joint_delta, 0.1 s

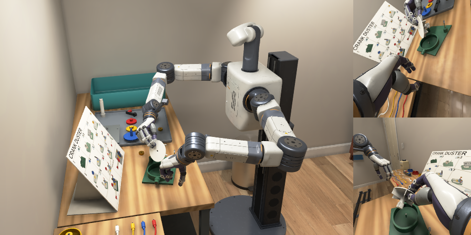R joints 90 19 -102 90 132 -5 1, 541 178 148, -22 74 -63, 73 56 40, 0, tips 16 42 124, 24 53 125, 8 53 125, -10 43 56, -22 42 51. L joints 70 83 -62 96 112 -69 -40, 498 423 131, 0 0 -100, -64 77 0, 37, tips 15 -21 124, 24 -73 125, 6 -73 125, -10 -40 66, -21 -39 60. Torso joints 609. Base. Camera 677 1453 926, -16 -88 -45, -98 20 -2

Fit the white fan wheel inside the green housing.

R601475387522571561608500t502524489i497489495m498489494r500499500l500500500 L500500500500500500500501t500500500i500500500m500500500r500500499l500500500 B500500500
